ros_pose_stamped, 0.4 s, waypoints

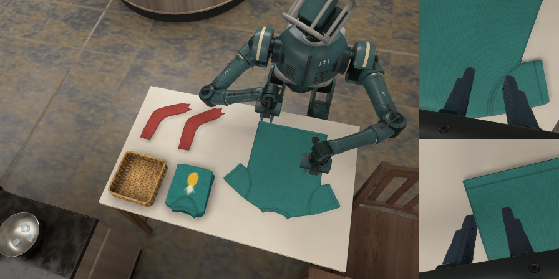R 302 -125 97, 0 -1 -100, 0 100 -1, 32. L 524 108 110, 0 0 -100, 0 100 0, 35. Base. Camera 1095 -58 1407, -42 -20 -88, -28 96 -8
right_pose: {position: {x: 0.3023, y: -0.1247, z: 0.0968}, orientation: {x: 0.001, y: -1.000, z: 0.003, w: 0.001}}
right_gripper: {position: 0.0323}
left_pose: {position: {x: 0.5236, y: 0.1084, z: 0.1097}, orientation: {x: -0.001, y: -1.000, z: 0.000, w: 0.000}}
left_gripper: {position: 0.0355}
base: {forward: 0.0000, left: 0.0000, turn_left: 0.000}

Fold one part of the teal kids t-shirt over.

right_pose: {position: {x: 0.2959, y: 0.0321, z: 0.0780}, orientation: {x: 0.001, y: -1.000, z: 0.000, w: 0.000}}
left_pose: {position: {x: 0.5597, y: 0.1785, z: 0.0828}, orientation: {x: 0.000, y: -1.000, z: 0.000, w: 0.000}}
base: {forward: -0.0001, left: 0.0000, turn_left: 0.000}
